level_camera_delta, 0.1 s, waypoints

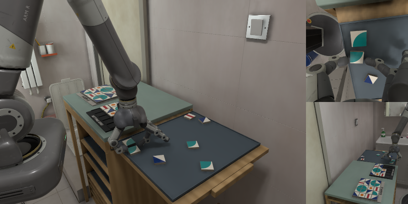R -90 491 688, 3 100 1, 90 -3 44, 42, tips 0 -34 158, 30 124 157, 0 31 161, -30 125 157. Base. Camera 1341, -1 41 91, 100 3 0

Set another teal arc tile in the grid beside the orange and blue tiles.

R500503500500500500501t500500500i500499500m500500500r500500500 B500500500
